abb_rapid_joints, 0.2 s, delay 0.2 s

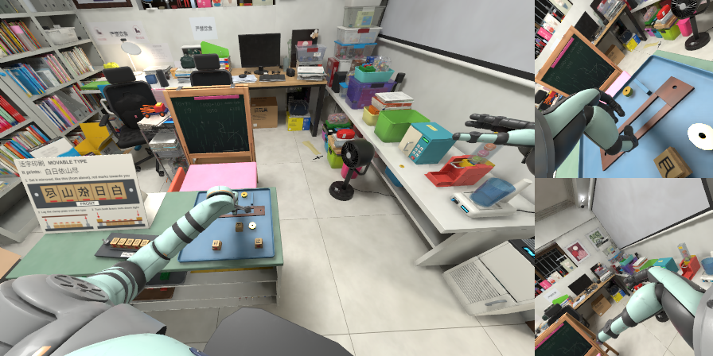R joints 34 56 0 129 63 -69 135, 510 -206 470, 51 85 -16, 86 -52 -3, 81, tips 13 -10 103, 18 89 104, 3 90 105. L joints 12 35 -16 110 38 -96 79, 461 308 52, 0 0 -100, -92 -38 0, 11, tips 14 -23 90, 15 -56 91, 5 -37 63. Torso joints 290. Base. Camera 113 29 642, 66 26 -70, 35 -94 -3
T_ROB_R: MoveAbsJ [34.3,55.8,-0.2,129.4,62.7,-69.1,134.9], vmax, fine, tool0;
T_ROB_R: g_MoveTo 80.6;
T_ROB_R: Set_thumb [12.6,-10.3,103.3];
T_ROB_R: Set_index [17.8,89.0,104.3];
T_ROB_R: Set_middle [3.4,89.6,105.3];
T_ROB_L: MoveAbsJ [12.3,34.9,-15.8,110.0,37.5,-95.9,78.8], vmax, fine, tool0;
T_ROB_L: g_MoveTo 10.5;
T_ROB_L: Set_thumb [14.1,-23.2,90.2];
T_ROB_L: Set_index [14.6,-56.0,91.3];
T_ROB_L: Set_middle [5.4,-36.6,62.6];
Set_torso [289.9];
Set_base [0.0,0.0,0.0];

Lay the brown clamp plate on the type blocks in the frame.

T_ROB_L: MoveAbsJ [11.1,34.4,-17.9,106.8,33.3,-90.2,78.0], vmax, fine, tool0;
T_ROB_L: g_MoveTo 10.1;
T_ROB_L: Set_thumb [13.9,-22.8,90.1];
T_ROB_L: Set_index [14.5,-55.2,91.4];
T_ROB_L: Set_middle [5.4,-36.6,61.9];
